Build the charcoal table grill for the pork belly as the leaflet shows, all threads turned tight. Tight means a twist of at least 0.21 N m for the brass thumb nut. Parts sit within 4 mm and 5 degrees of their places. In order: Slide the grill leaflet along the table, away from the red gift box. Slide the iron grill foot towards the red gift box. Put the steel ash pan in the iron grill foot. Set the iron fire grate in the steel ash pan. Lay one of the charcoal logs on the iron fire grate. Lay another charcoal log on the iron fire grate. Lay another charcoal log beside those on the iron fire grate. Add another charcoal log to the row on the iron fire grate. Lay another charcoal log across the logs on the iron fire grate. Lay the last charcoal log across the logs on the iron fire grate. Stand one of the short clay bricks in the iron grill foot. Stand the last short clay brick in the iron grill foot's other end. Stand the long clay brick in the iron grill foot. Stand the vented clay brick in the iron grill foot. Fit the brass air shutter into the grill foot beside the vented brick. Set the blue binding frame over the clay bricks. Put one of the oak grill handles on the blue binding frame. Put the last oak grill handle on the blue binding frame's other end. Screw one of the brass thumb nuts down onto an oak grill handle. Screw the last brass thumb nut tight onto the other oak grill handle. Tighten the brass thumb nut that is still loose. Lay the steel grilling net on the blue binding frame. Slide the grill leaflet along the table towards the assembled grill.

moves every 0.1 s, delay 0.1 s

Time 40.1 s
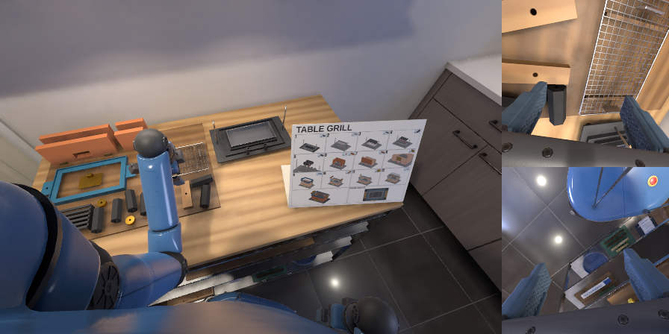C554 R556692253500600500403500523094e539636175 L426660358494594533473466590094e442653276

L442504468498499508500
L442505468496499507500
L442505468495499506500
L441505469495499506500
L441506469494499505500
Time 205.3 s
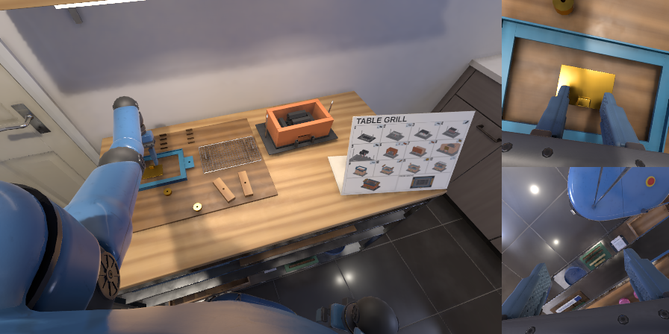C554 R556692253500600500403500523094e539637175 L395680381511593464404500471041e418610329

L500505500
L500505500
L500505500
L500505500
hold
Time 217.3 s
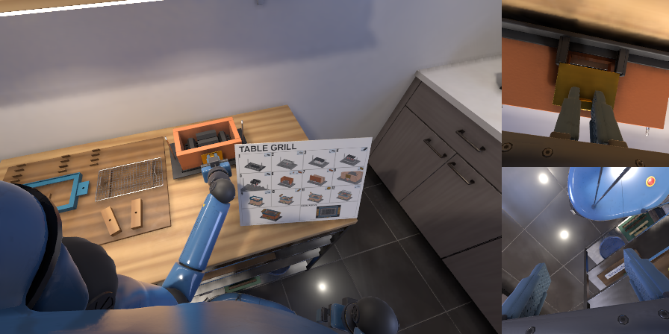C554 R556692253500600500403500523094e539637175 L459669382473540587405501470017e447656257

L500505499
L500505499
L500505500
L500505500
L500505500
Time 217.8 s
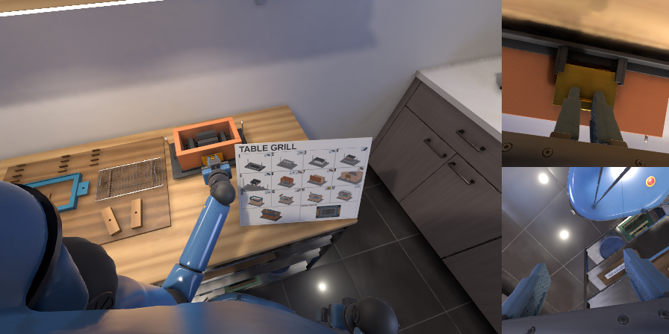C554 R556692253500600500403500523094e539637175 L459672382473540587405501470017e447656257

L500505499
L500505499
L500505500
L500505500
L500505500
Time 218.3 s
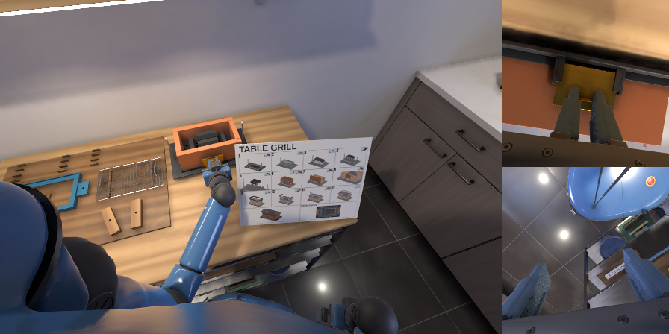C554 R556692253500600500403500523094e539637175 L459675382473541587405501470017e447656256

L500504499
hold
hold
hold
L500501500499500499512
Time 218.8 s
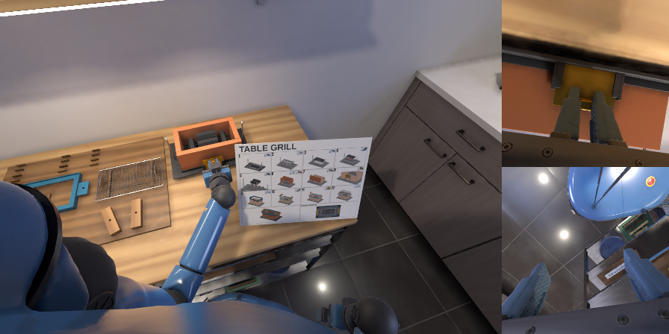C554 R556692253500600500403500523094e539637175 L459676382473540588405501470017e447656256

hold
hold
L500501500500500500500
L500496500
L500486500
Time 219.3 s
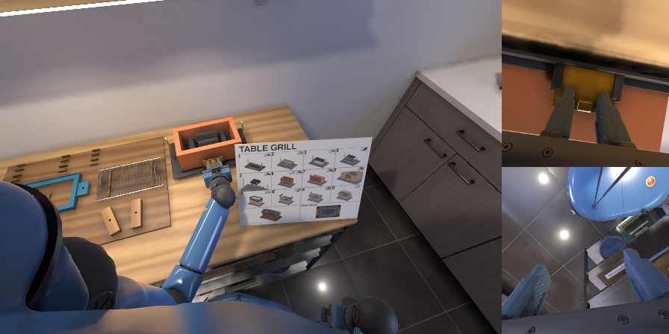C554 R556692253500600500403500523094e539637175 L459676382473540587405501470029e447656256

L499479499
L497479498499498500500
L490483494497496499500
L478488486495493498500
L464492478493489497514
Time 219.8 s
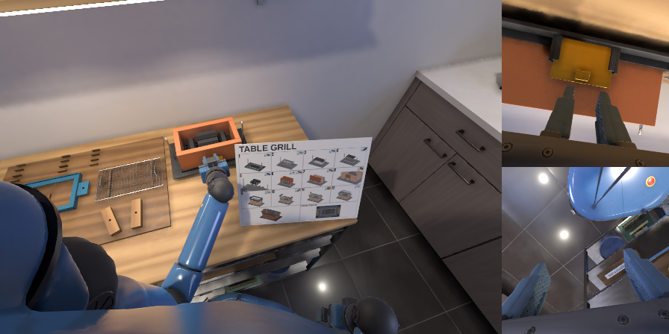C554 R556692253500600500403500523094e539637175 L454667379468545584407501464029e446656256

L453494470491486496500
L447496465489484495500
L444499463489483494500
L444499464490482493500
L445500464490482492500
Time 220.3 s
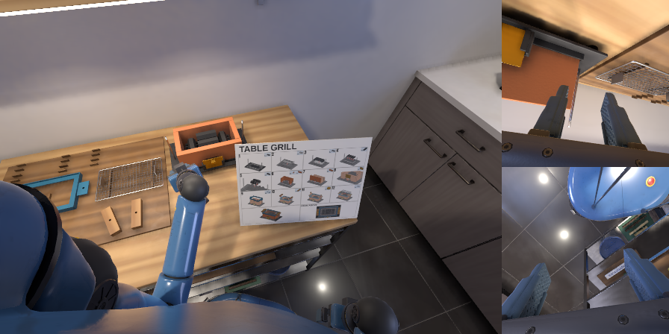C554 R556692253500600500403500523094e539637176 L426665361453563562421501439043e446656250

L444500465490483492500
L443501466491483492500
L442500469491482491500
L441500473492482490500
L440500477493482490500
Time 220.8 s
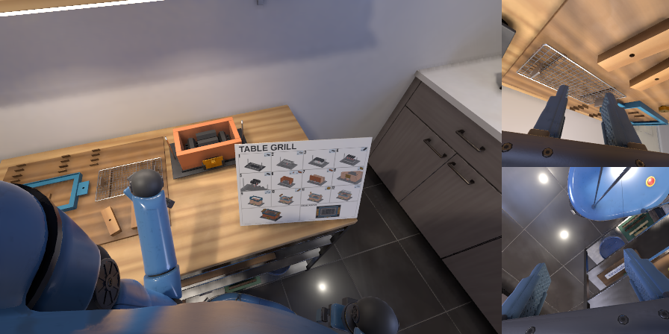C554 R556692253500600500403500523094e539637176 L395665343450580534444501417043e446656256

L439500480493483490500
L439499483494483489500
L438499486495482489500
L438499489495483489500
L438499493496483488500
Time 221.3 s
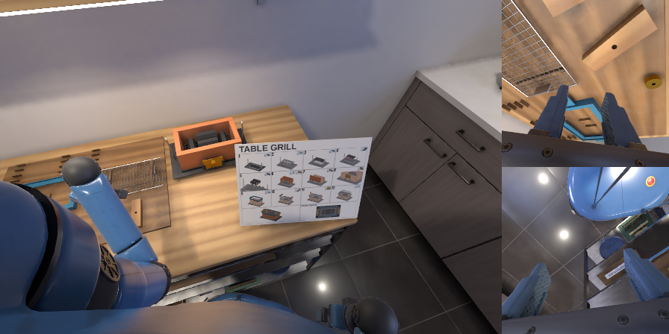C554 R556692253500600500403500523094e539637175 L362665334462592511473500404043e429652276

L439498495498483488500
L440498496498483489500
L440498496499483489500
L441498496500483488500
L445498497501484489500
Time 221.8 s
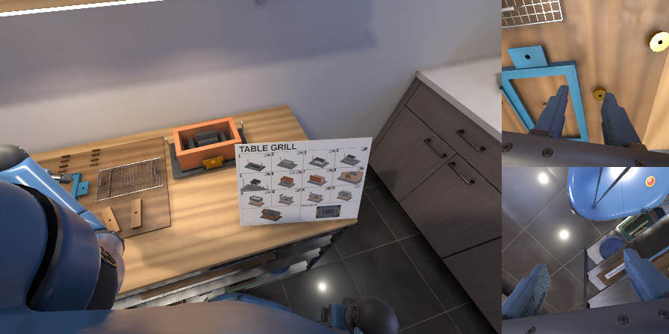C554 R556692253500600500403500523094e539637175 L329665332483599499505500400043e399635289

L450498498501486491500
L457498499502488492500
L465498500502490494500
L474498500501493496500
L483499500501495497500
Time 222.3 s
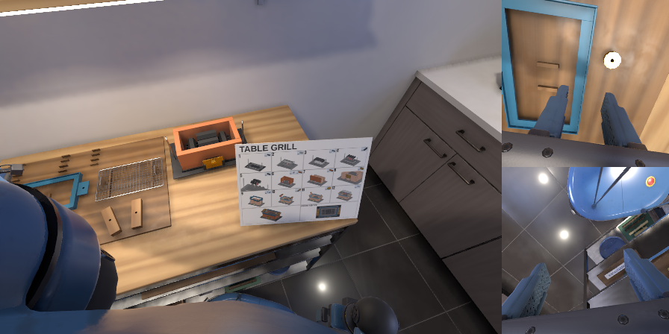C554 R556692253500600500403500523094e539637175 L307664331499600499526499403043e378612293

L490499501501497499500
L495500500501499500500
L499500500
hold
hold
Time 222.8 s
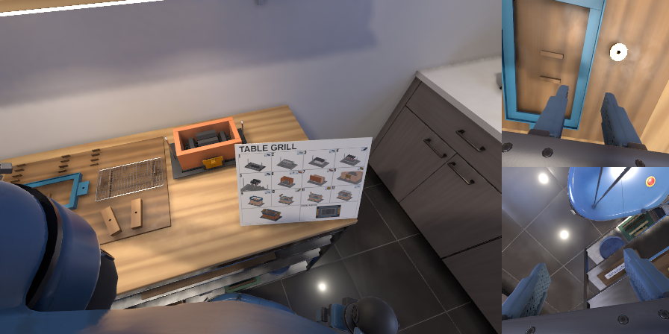C554 R556692253500600500403500523094e539637175 L304664331500600500528500404043e375607293

hold
hold
L500500501
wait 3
R500501500 L500501500
R500507500e500507500 L500507500e500506500
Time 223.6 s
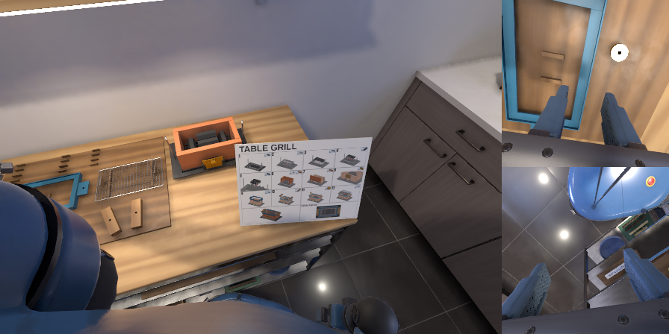C554 R556692253500600500403500523094e539637175 L304665331500600500528500404043e375607293

R500515500e500516500 L500515500e500515500
R500521500e500521500 L500522500e500520500
R500524500e500521500 L500524500e500520500
R500524500e500520500 L500523500e500520500
R500520500e500520500 L500520500e500520500
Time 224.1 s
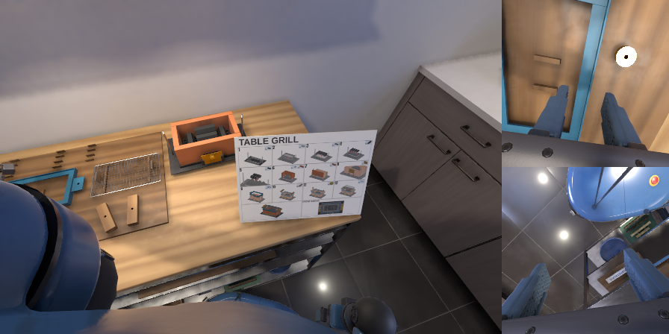C554 R556694253500600500403500523094e539637175 L304666331500600500528500404043e375607293

R500513500e500520500 L500513500e500520500
R500505500e500512500 L500505500e500512500
hold
hold
hold
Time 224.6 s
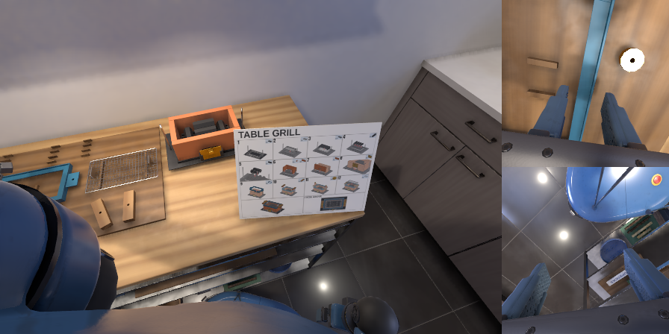C554 R556692253500600500403500523094e539637175 L304664331500600500528500404043e375607293

hold
L500502500
L500504500
hold
hold
hold
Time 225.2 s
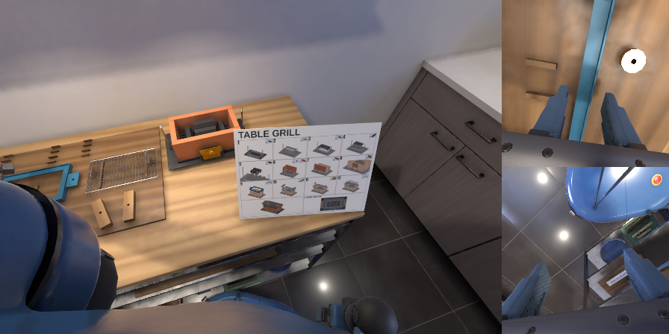C554 R556692253500600500403500523094e539637175 L304666331500600500528500404043e375607293

L500501500
L501504500499500500500
L501505500
L500506500
L500505500
L500505500
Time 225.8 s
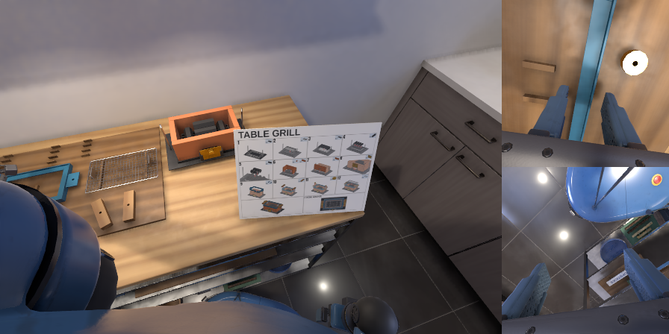C554 R556692253500600500403500523094e539637175 L304668331500600499528499404043e375606294

L500506500
L500505500
L500505500
L501506500
hold
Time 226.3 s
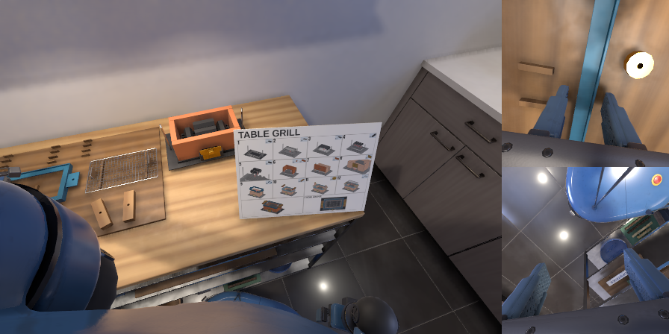C554 R556692253500600500403500523094e539637175 L305671331500600499528499404043e375606294

L500501500
hold
hold
L500500499500500500468
hold
hold
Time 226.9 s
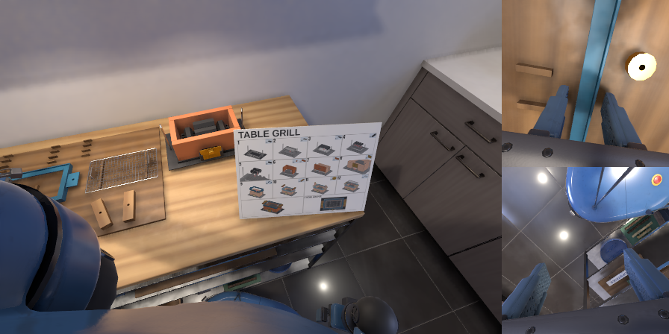C554 R556692253500600500403500523094e539637175 L304672331500600499528499404043e375606294

hold
hold
hold
L500499500
L500491500
L500480500
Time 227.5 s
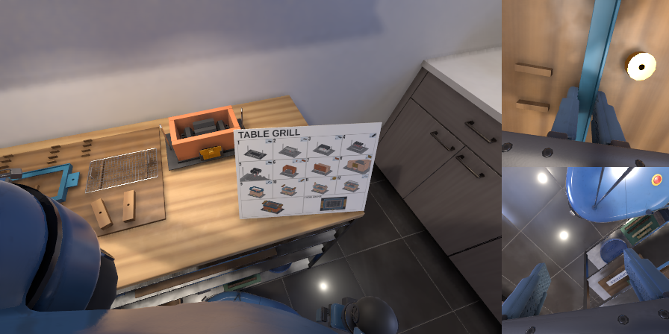C554 R556692253500600500403500523094e539637175 L305671331500600499528499404021e375606294

L500473501
R501500499 L500471501
L500480500
L500491500
hold
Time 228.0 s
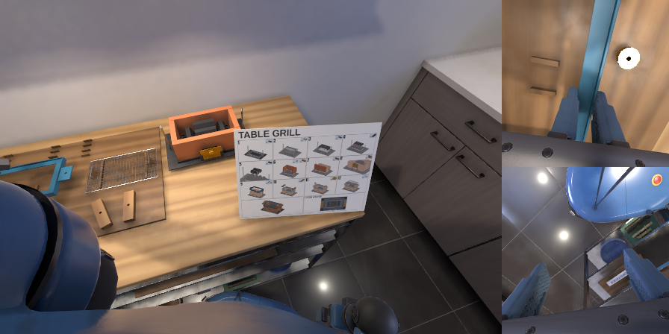C554 R556692253500600500403500523094e539637175 L305661331500600498528498404021e375606294

hold
hold
R501498500 L500495500
R501493500e500493500 L500490500502500501500e501495499
R501487500e500486500 L500484500e501488499
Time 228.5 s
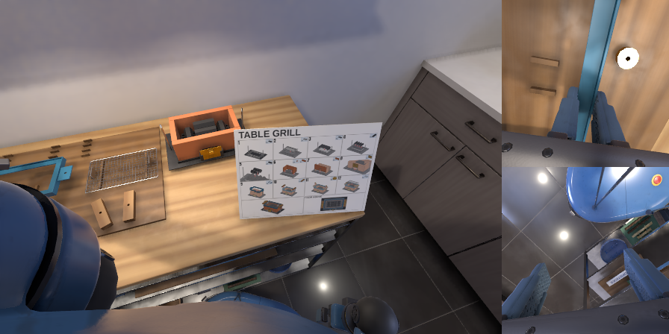C554 R556691253500600500403500523094e539636175 L305660331500600498528498404021e375605294

R500482499e500480500 L500480500e500482499
R500478499e500479500 L501476500e500480500
R501473500e500479500 L501471500e500478500
R501473500e500479500 L500471500e500478500
R501477499e500479500 L500475500e500478500
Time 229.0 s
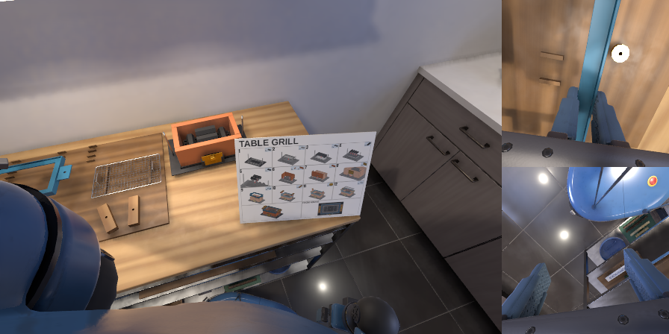C554 R557690253500600500403500523094e539635175 L305659331500600499528499404021e375605294

R500480499e500479500 L500477500e500479500
R500480500e500479500 L500478500e500480500
R500479500e500479500 L500477500e500479500
R501479500e500479500 L501477500e500479500
R501478499e500479500 L501476500e500479500
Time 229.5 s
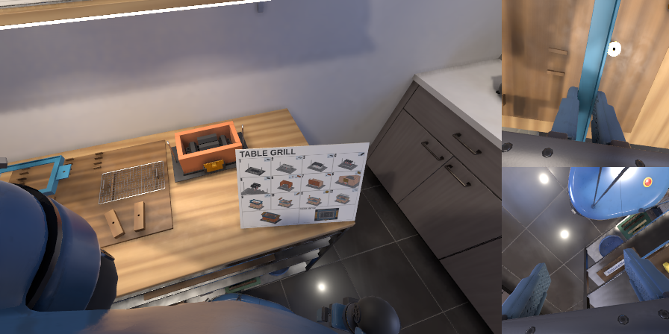C554 R556690253500600500403500523094e539635175 L305659331500600499528499404021e375605294

R501479499e500479500 L501477500e500479500
R500479499e500479500 L500477499e500479500
R500479500e500479500 L500477499e500479500
R501478500e500479500 L500476500e500479500
R501478500e500479500 L501476500e500479500
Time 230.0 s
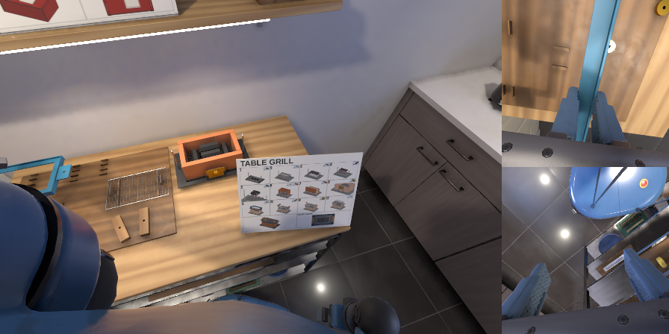C554 R556690253500600500403500523094e539635175 L305659331500600499528499404021e375605294

R501481499e500478500 L501478500e500479500
R500486499e500479499 L501483500e500480500
R500491499e500487500 L500490500e500487500
hold
R501499500
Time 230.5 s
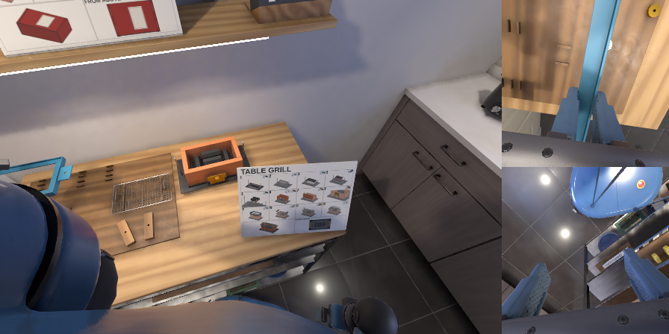C554 R556692253500600500403500523094e539637175 L305661331500600499528499404021e375606294

hold
hold
L510497503
L520497507
L535498513
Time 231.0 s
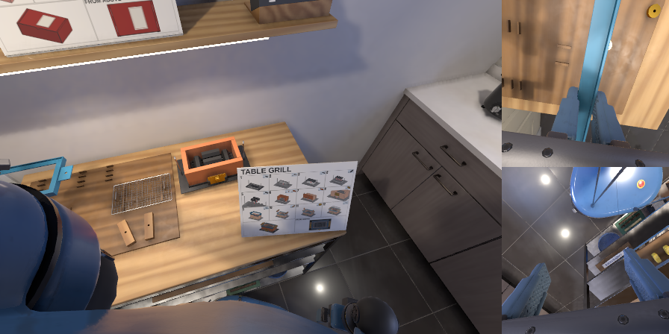C554 R557692253500600500403500523094e539637175 L308661332500600499528500404021e379611294

L546497518
L549498518
L545498518
L541499521502499502500
L538499524504499504500
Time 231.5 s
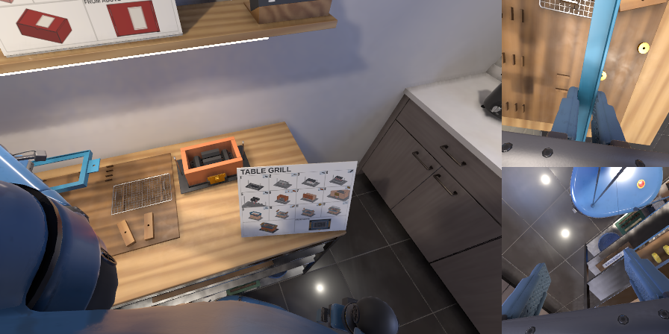C554 R556692253500600500403500523094e539636175 L330661341499600500529500404021e394627296

L541498528506500504500
L546497532507501504500
L550497533506501504500
L552497531505500503500
L552497529505500501500
